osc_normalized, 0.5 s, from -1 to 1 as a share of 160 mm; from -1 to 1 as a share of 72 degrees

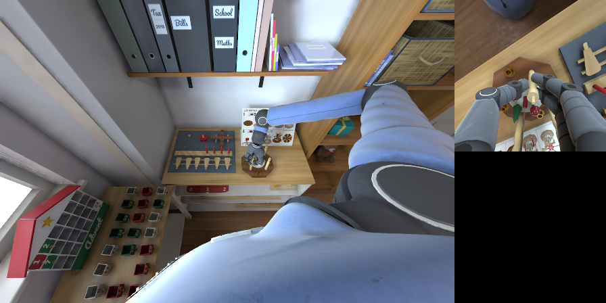R 564 -410 120, -1 1 -100, 84 55 -1, 2, tips 0 -13 176, 15 10 177, -15 12 178. Base. Head -23 53. Camera 124 -39 981, 55 -23 -80, -39 -92 0

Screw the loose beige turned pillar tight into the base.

[0.000, 0.025, -0.001, 0.000, 0.001, -0.723, 1.00, 0.000, 0.000, 0.000, 0.000, 0.000, 0.000, 0.000, 0.000, 0.000, 0.000, 0.000, 0.000, 0.000, 0.000]
